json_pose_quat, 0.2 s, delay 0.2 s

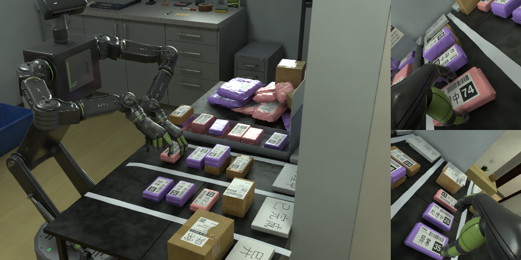R 552 -132 185, 7 1 -100, 100 2 7, 84, tips 14 -3 125, 23 97 125, 7 96 125, -10 40 66, -21 39 59. L 466 133 29, 7 1 -100, -100 -2 -7, 64, tips 14 -7 125, 24 -85 125, 6 -86 125, -10 -43 56, -22 -41 51. Base. Camera 1412 -1485 1073, -41 79 -45, 89 45 -2
{"right": {"position": [0.552, -0.132, 0.185], "rotation": [0.024, 0.700, 0.714, 0.028], "gripper": 0.084, "thumb": [0.014, -0.003, 0.125], "index": [0.023, 0.097, 0.125], "middle": [0.007, 0.096, 0.125], "ring": [-0.010, 0.040, 0.066], "little": [-0.021, 0.039, 0.059]}, "left": {"position": [0.466, 0.133, 0.029], "rotation": [0.027, -0.714, 0.699, -0.023], "gripper": 0.064, "thumb": [0.014, -0.007, 0.125], "index": [0.024, -0.085, 0.125], "middle": [0.006, -0.086, 0.125], "ring": [-0.010, -0.043, 0.056], "little": [-0.022, -0.041, 0.051]}, "base": [0.000, 0.000, 0.000]}

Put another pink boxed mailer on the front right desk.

{"right": {"ring": [-0.010, 0.040, 0.065]}, "left": {"position": [0.465, 0.133, 0.016], "rotation": [0.028, -0.714, 0.699, -0.024], "gripper": 0.049, "thumb": [0.017, -0.042, 0.119], "index": [0.022, -0.067, 0.124], "middle": [0.005, -0.068, 0.122], "ring": [-0.010, -0.044, 0.056], "little": [-0.021, -0.041, 0.052]}}
